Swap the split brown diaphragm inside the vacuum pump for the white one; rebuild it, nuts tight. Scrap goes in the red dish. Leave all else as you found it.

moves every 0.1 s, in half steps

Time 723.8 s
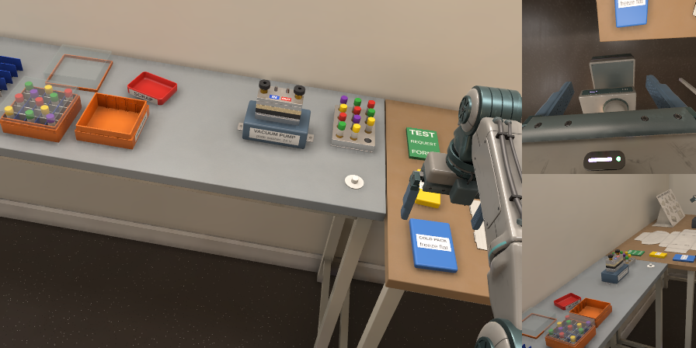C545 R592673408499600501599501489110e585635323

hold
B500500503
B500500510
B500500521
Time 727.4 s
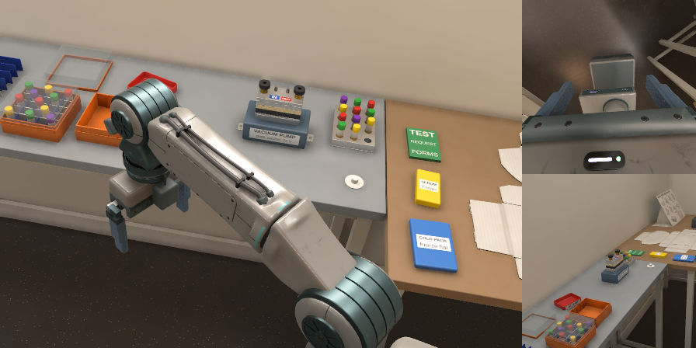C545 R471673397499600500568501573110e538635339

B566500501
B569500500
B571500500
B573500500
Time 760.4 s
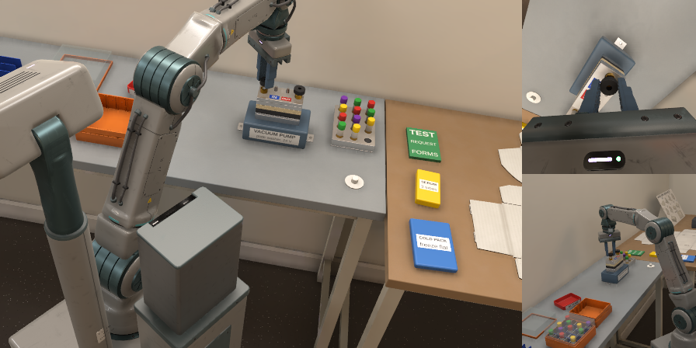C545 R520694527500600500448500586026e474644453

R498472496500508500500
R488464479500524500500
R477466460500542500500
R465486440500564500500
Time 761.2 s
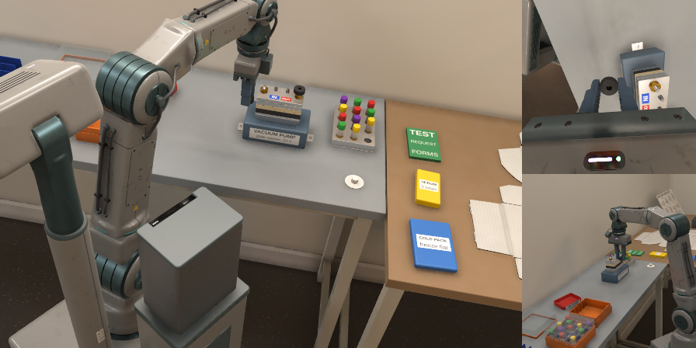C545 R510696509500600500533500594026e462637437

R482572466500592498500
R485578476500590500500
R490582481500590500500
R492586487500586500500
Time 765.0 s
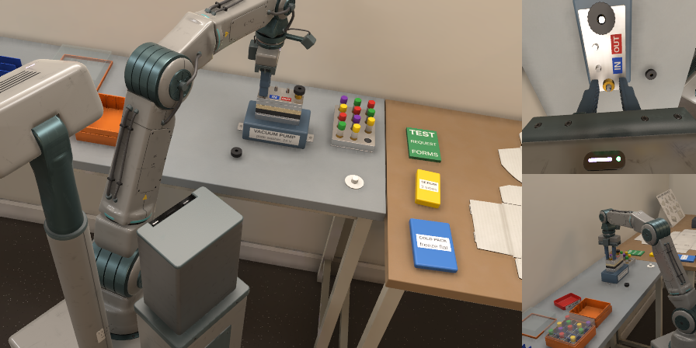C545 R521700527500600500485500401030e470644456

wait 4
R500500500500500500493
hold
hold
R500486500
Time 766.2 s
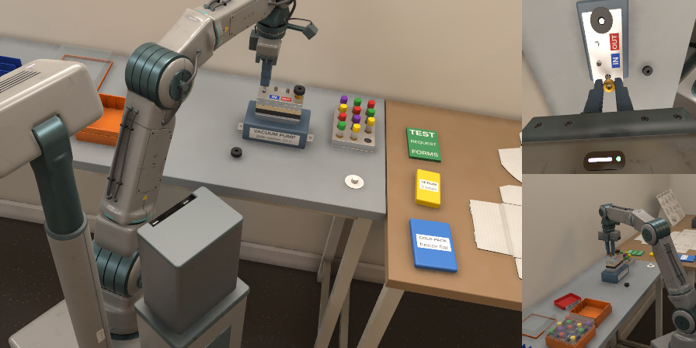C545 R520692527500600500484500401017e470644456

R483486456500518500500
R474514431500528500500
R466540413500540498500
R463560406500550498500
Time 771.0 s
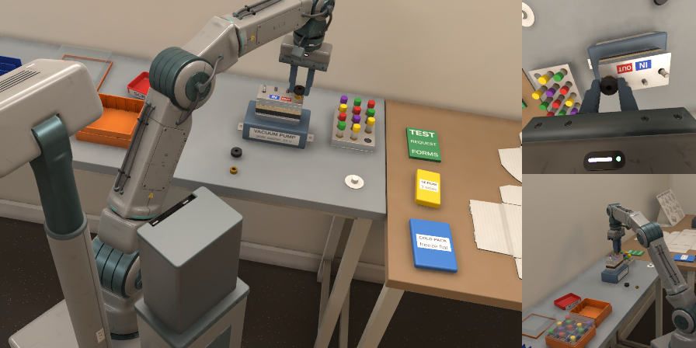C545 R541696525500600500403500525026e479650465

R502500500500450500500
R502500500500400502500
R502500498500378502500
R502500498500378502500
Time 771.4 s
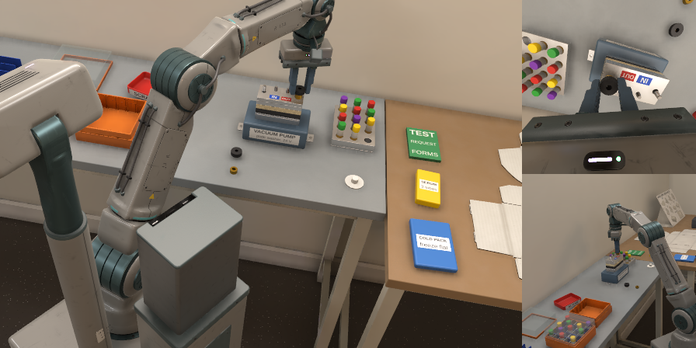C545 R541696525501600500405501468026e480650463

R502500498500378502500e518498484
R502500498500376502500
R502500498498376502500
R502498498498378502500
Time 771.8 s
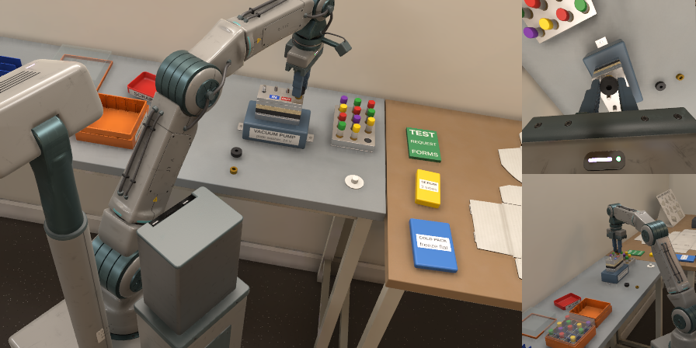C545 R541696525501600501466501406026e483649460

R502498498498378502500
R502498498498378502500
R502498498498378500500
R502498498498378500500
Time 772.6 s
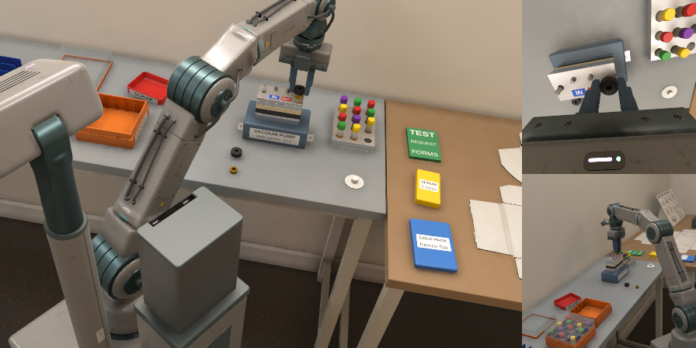C545 R541696525500600500599500487026e488649456

R502498498500378500500
R502498498500376500500
R502498498498376502500
R502498498498378502500
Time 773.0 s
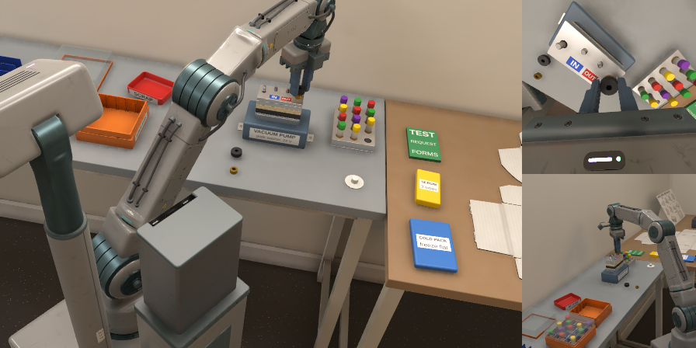C545 R541696525500600501579499561026e491650454

R502498498500378500500
R502498498500378500500
R502498498500378500500e523506487
R502498498500386500508
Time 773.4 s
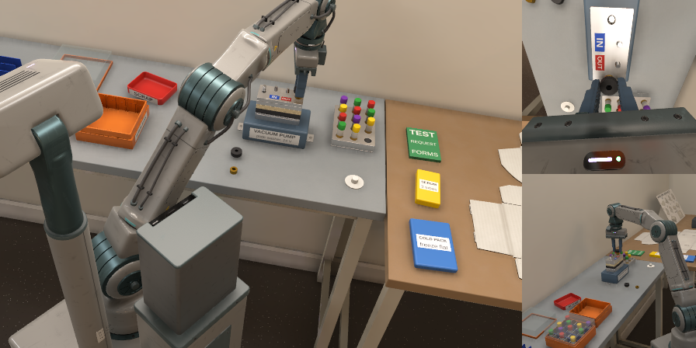C545 R541696525500600500502500600026e494650452

R502498498500428500500
R502498498500480500510
R502498498500546500508
R500500500500594500500
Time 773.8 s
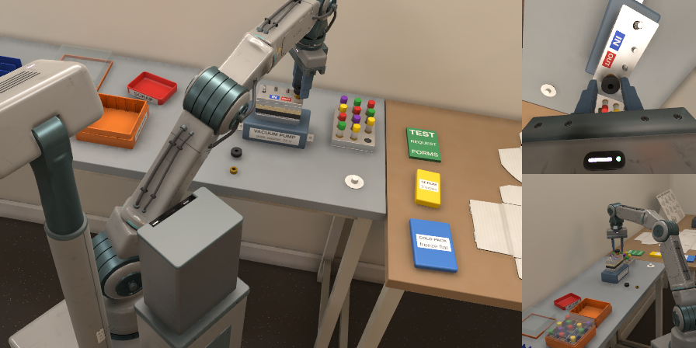C545 R541696524500600500473500596034e495651451

R498500502500618500500
R498500500500622500500
R498500500500622500500
R498500500500622500500
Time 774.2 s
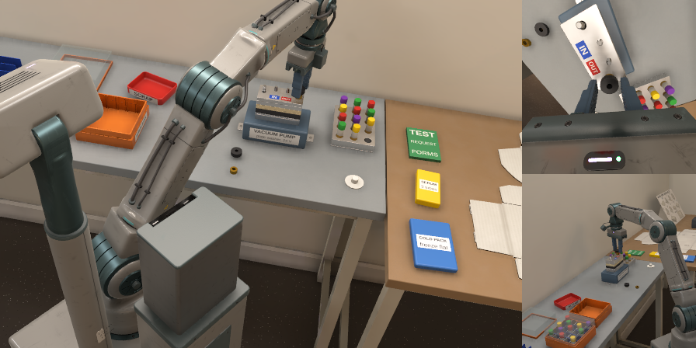C545 R541696524500600501557499582034e491650453

R500500500498622500500
R502500500498622500500
R502500500500622498500e493498507
R500500500500622498500
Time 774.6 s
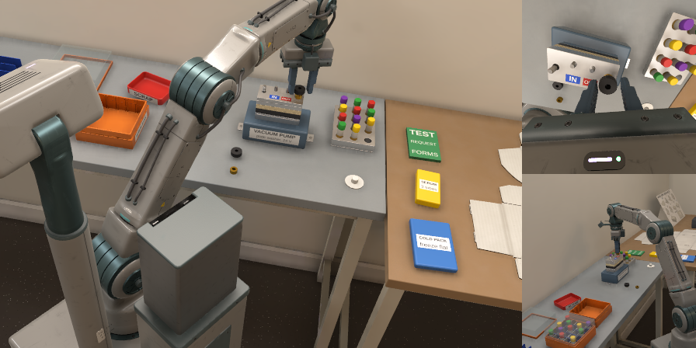C545 R541696524500600500598500518034e489650456

R500500498500622500500
R498500500500622500500
R498500500500622498500
R500500500500622498500
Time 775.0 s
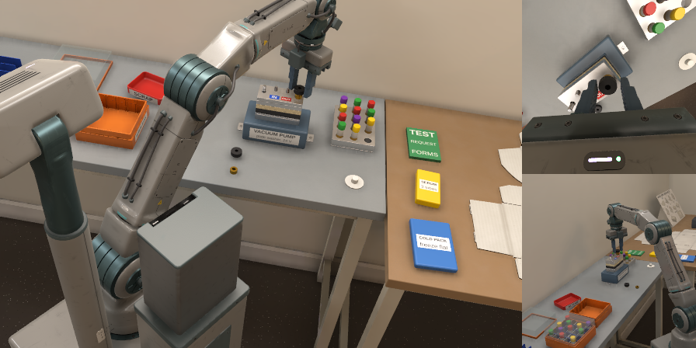C545 R541696524500600500568500427034e486649458

R500500500500622500500
R500500500500624500500
R500500500500624498500e493500507
R500500500500622498500
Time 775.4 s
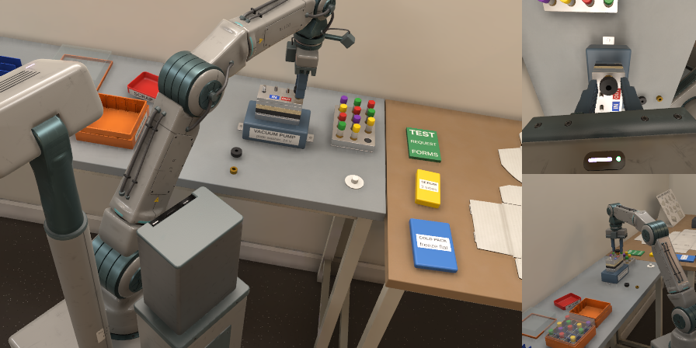C545 R541696525500600500485500401034e483649460

R502500498500622500500
R498500500500622500500
R500500502500622498500
R500500500500622498500
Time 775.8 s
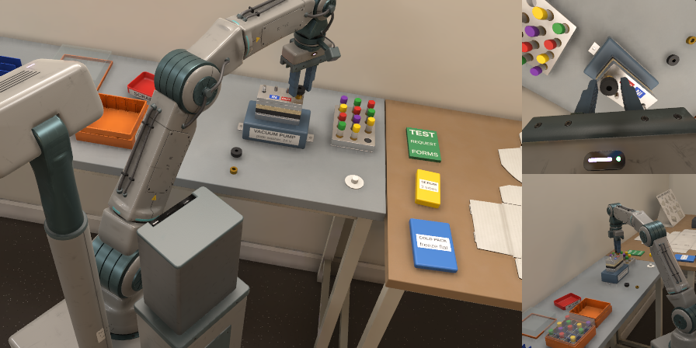C545 R541696524500600500413500450034e481650462

R500500500500622498500
R500500500500614498494
R500500500500572498500
R500500500500520500493
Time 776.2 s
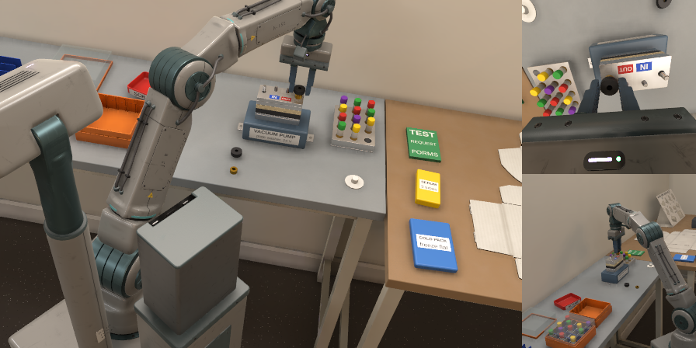C545 R541696524500600500403500523028e479650465

R502500500500456500500
R502498500500404500493e514496484
R502498500500380502500
R502498500500376502500
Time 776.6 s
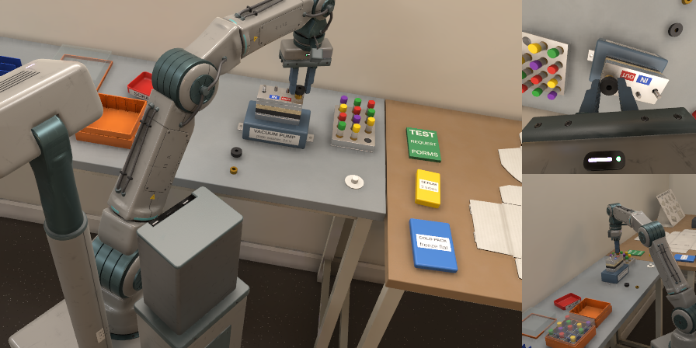C545 R541696524500600500402500480025e481650463

R502498500500376502500
R502498500500376502500
R502498500500376502500
R502498498500376502500
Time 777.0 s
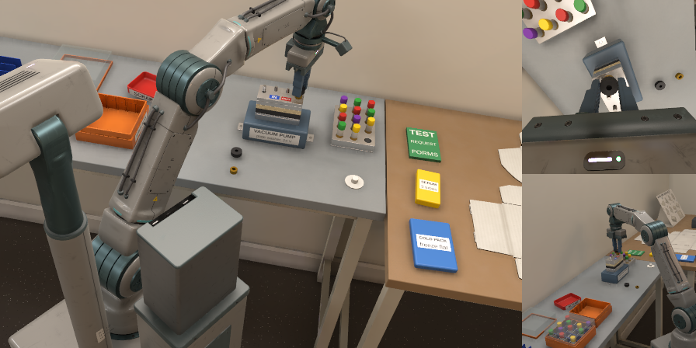C545 R541696525500600500465500406025e483650460

R502498498500376500500
R502498498500378500500
R502498498500378500500
R502498498500376502500e519500486
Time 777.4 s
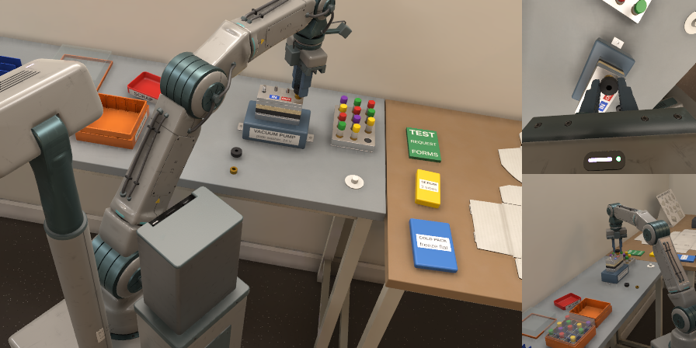C545 R541696525500600500551500414025e485649458

R502498498500376502500
R502498498500376502500
R502498498500378500500
R502498498500378500500
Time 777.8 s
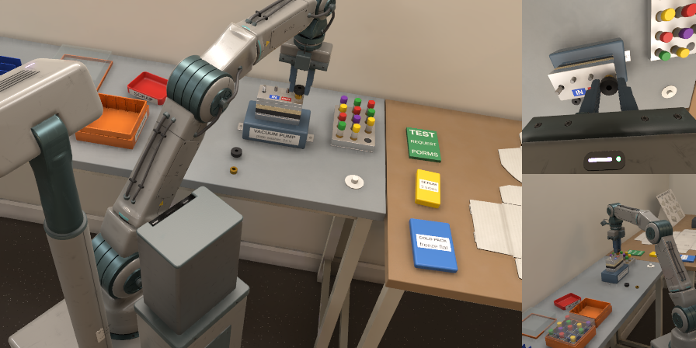C545 R541696525500600500599500487025e488649456

R502498498500376500500
R502498498500376502500
R502498498500378502500e519506488
R502498498500378500500
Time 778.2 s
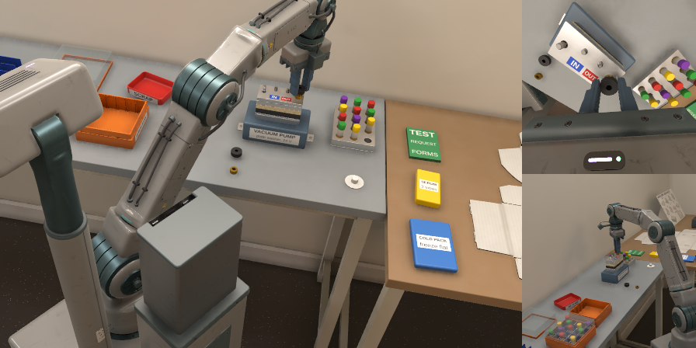C545 R541696525500600501572500569025e491650454

R502498498500378500500
R502498498500378500500
R502498498500378500500
R504498498500384500508
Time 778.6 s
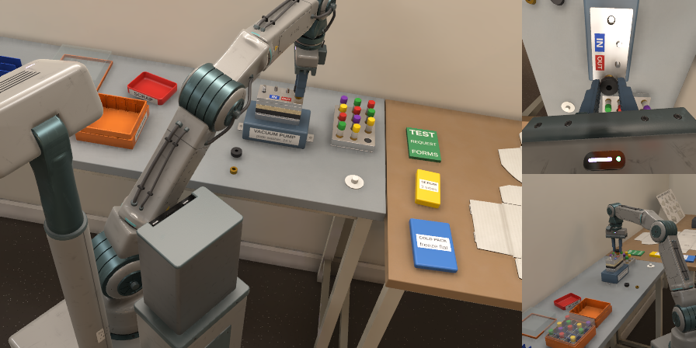C545 R541696525500600500492500600025e493650452

R504498498500426500500
R502498498500472500500
hold
hold
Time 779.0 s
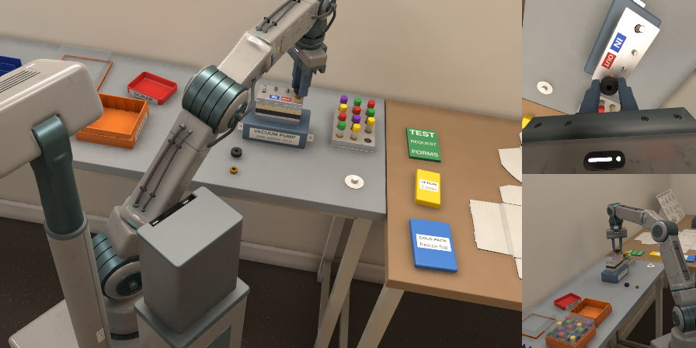C545 R541696525500600500459500591026e495651451

hold
hold
R502498498500550498510
R502498498500600498508e493498505
R500498500500622500500
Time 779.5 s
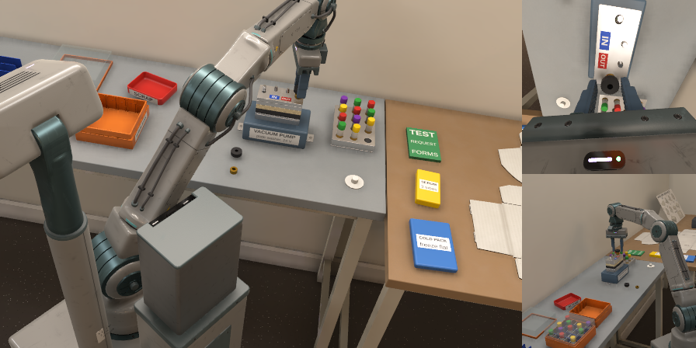C545 R541696524500600500504500600034e494650452

R500500502500624500500
R500500502500624500500
R500500500500622498500
R500500500500622498500
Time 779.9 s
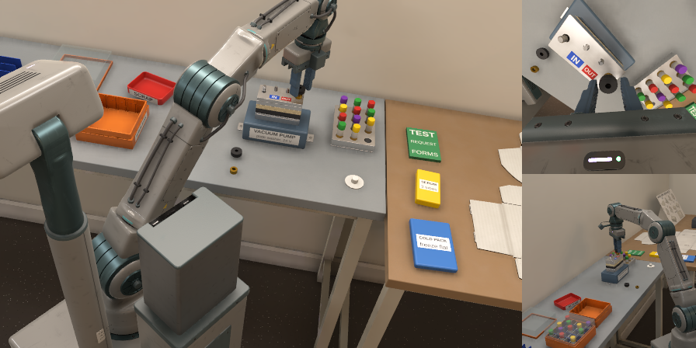C545 R541696524500600500574500567034e491650454

R498500500500622500500
R498500500500622500500
R500500500500622500500e493498507
R500500500500622500500
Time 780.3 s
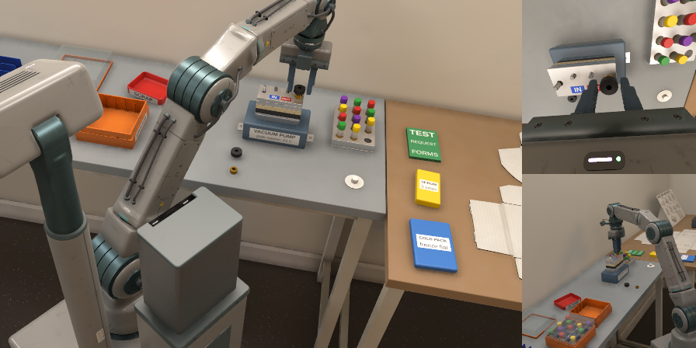C545 R541696525500600500596500474034e488650456

R502500498500622500500
R500500500500622498500
R500500500500622498500
R500500500500622500500
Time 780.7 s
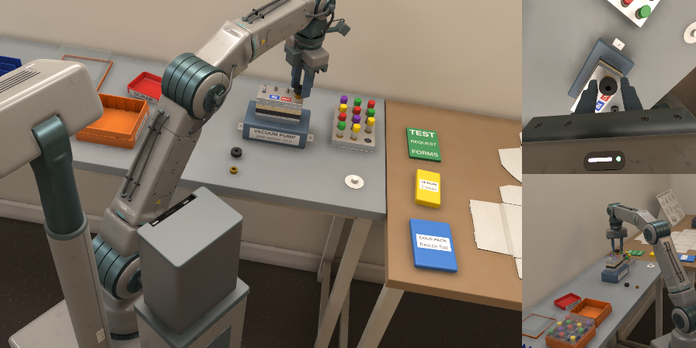C545 R541696524500600500540500408034e485649458

R500500500500622500500
R500500500500622500500
R500500500500622500500e493500507
R500500500500622498500
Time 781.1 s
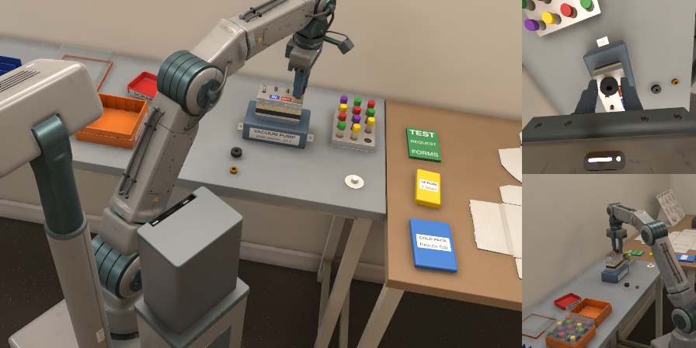C545 R541696524500600500453500412034e483650461

R500500500500622498500
R498500500500622498500
R500500500500622500500
R500500500500622500500
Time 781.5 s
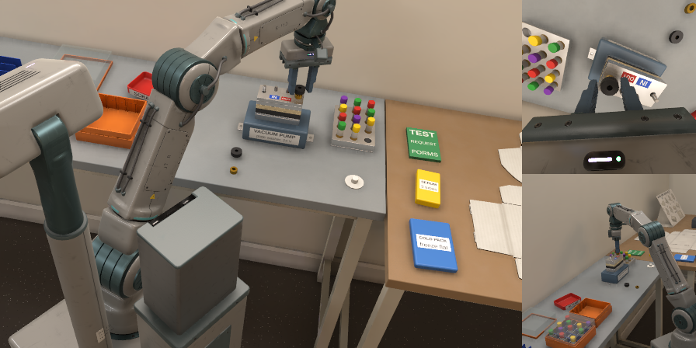C545 R542696524500600500402500481034e480650463

R500500500500614498495
R500498500500574498500e496500502
hold
hold
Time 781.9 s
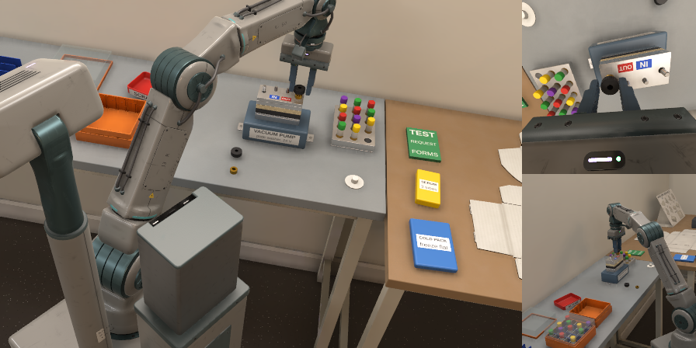C545 R542696525500600500403500525029e479650464

R500500500500492500492
R500500500500450500500
R502500500500404500493
R502500500500382502500
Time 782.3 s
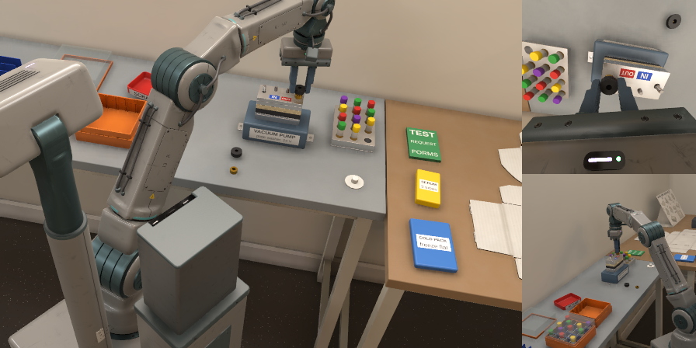C545 R541696525500600500402500479025e480650464

R502500500500378502500
R502500498500376502504
R502500498500376502500
R502500498500376502500
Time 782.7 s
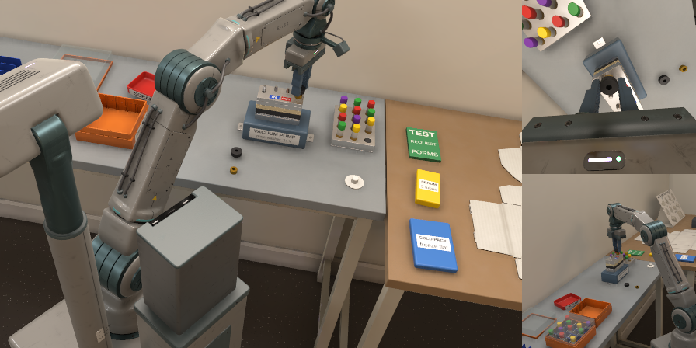C545 R541696525500600500455500411025e482649461

R502500498500378502500
R502500498500378502500e519502488
R502500498498376502500
R502498498498376500500
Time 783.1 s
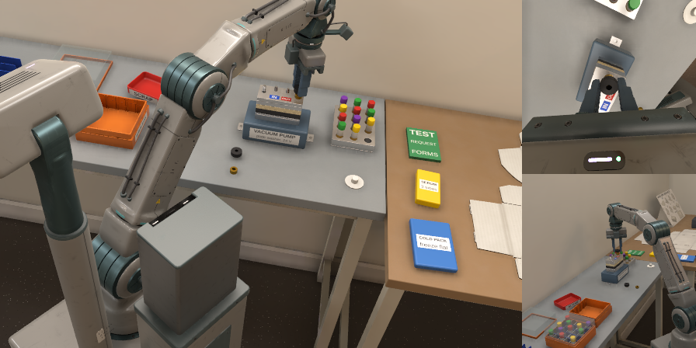C545 R541696525500600500531500405025e485650459

R502498498500378500500
R502498498500378500500
R502498498500378500500
R502498498500378502500
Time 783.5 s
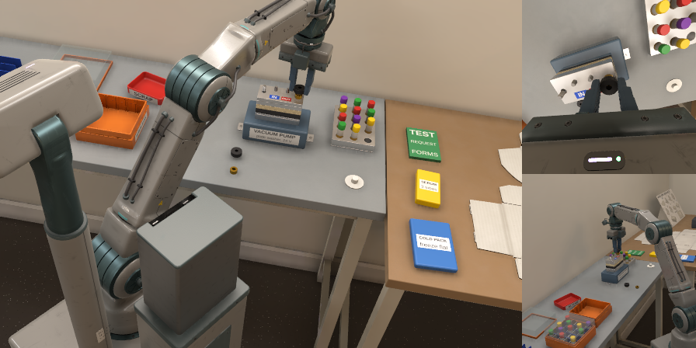C545 R541696525500600500594500465025e487649457

R502498498500378502500e519502488
R502498498500378500500
R502498498500378500500
R502498498498378500500
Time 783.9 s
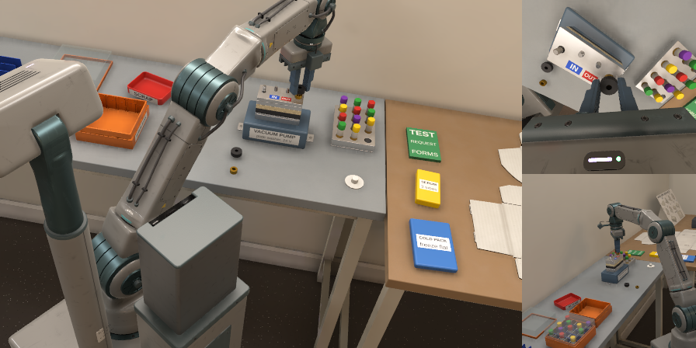C545 R541696525500600501586499551025e490650454

R502498498498378500500
R502498498500378502500
R502498498500378502500e521506490
R502498498498376500500
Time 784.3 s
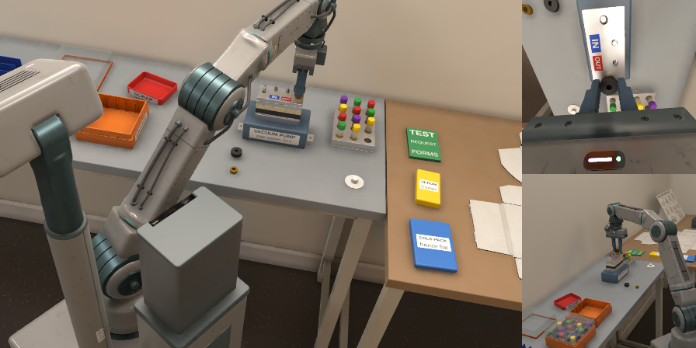C545 R541696525500600501503499600025e493650452

R502498498500384500508
R502498498500428500500
R502498498500482500510
R502498498500546500508
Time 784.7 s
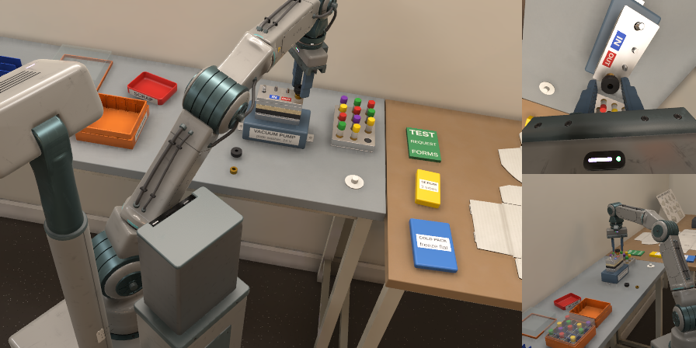C545 R541695524500600501466499594034e495651451

R500500500498594500500
R498500502498618500500
R498500500500622498500
R498500500500622498500e489496505
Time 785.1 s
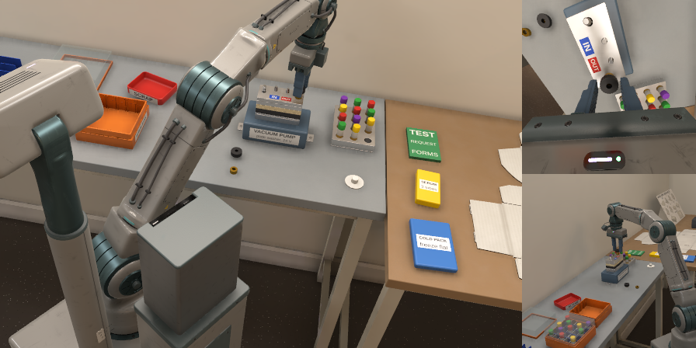C545 R541695524500600500547500588034e492650453

R498500500500622500500
R500502502500622500500
R500500500500622498500
R500500500500622498500
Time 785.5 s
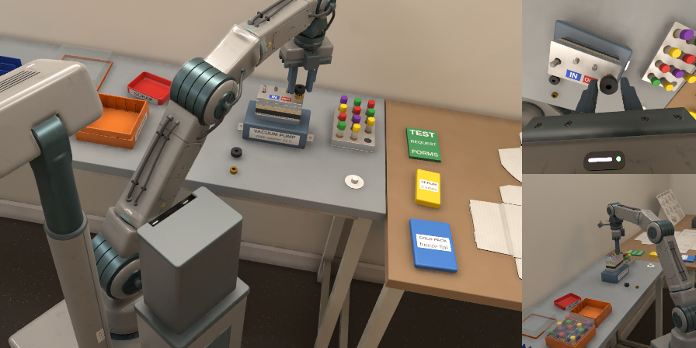C545 R541695525500600500596500529034e489650455

R502500500500622500500
R500500500500622500500
R500500498500622500500
R500498500500622498500e493500507
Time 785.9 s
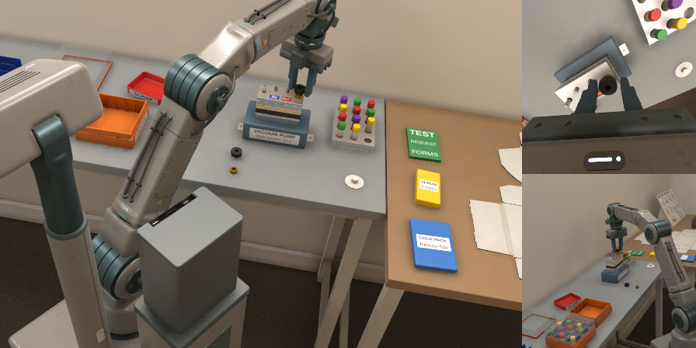C545 R541696524500600500582500443034e486649457

R500498500500622498500
R500500500500622500500
R498500500500622500500
R500500500500622498500
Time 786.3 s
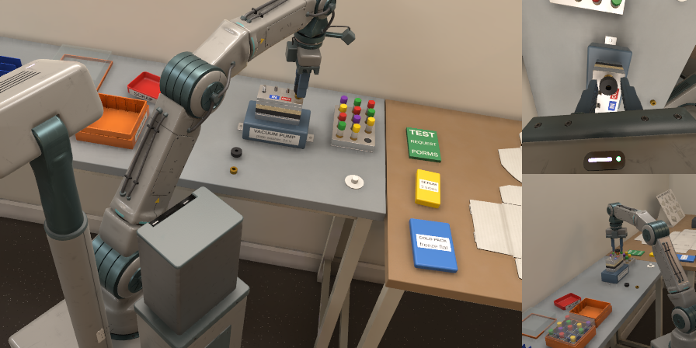C545 R541695524500600500496500400034e484650459

R500500500500622498500
R500500500500622498500
R500500500500622500500
R500500500502622500500e493500507
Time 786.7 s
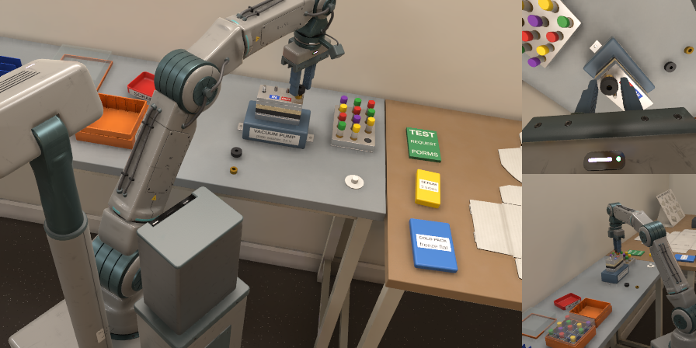C545 R541695524500600500420500440034e481650462

R500500500500624498500
R500500500500624498500
R498500502500614498495
R500500500500572500500
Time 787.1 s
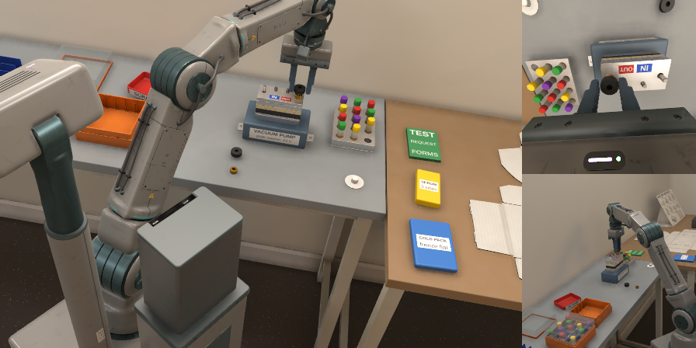C545 R541695524500600500402500520029e479650464

R500500498500528500500
hold
hold
hold
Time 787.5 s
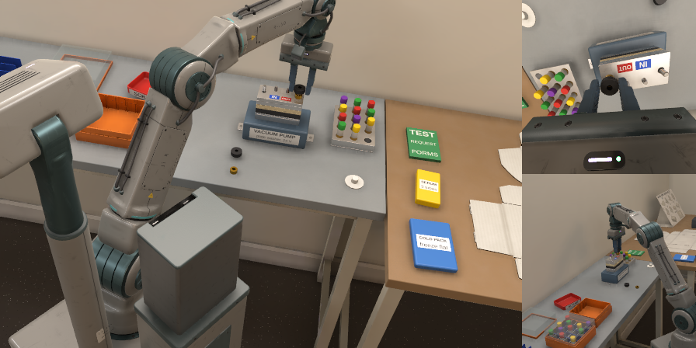C545 R541696524500600500403500525029e479650465

R500498500500448500492
R500498500500400500500
R500500500500380502500
R502500500500378502500e516496484
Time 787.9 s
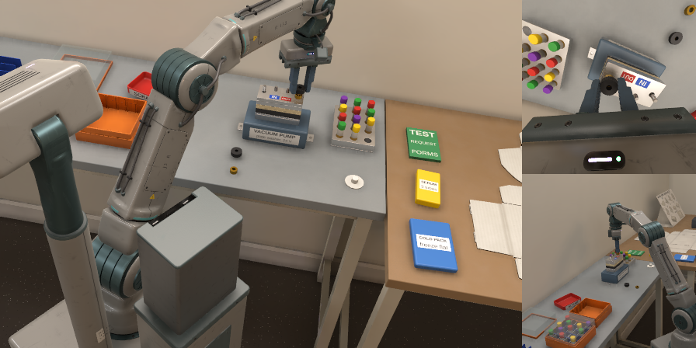C545 R541695524500600500409500458025e480650463

R502500500500376502500
R502500500500378502493
R502500498500378502504
R500500498500378502500
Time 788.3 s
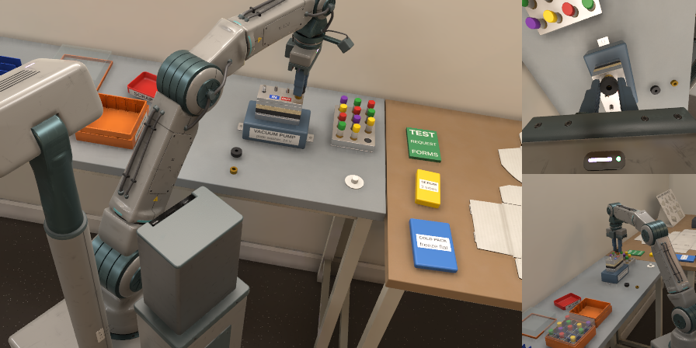C545 R541695525500600501476501403025e483649460

R500500498498378502500
R500500498498378502500
R500500498500378502500
R500498498500378500500e517502486
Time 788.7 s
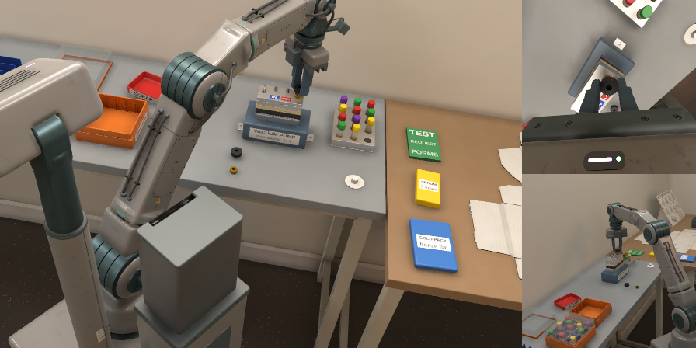C545 R541695525500600500561500421025e485649458

R502498498498378500500
R502498498498378502500
R502498498500378502500
R502498498500378502500
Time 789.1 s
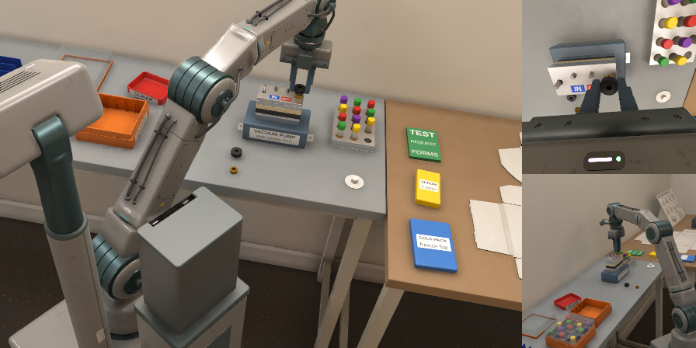C545 R541695525500600500600500498025e488650456

R502498498500378500500
R502498498500376500500
R502498498500376500500
R502498498500378502500e519502488
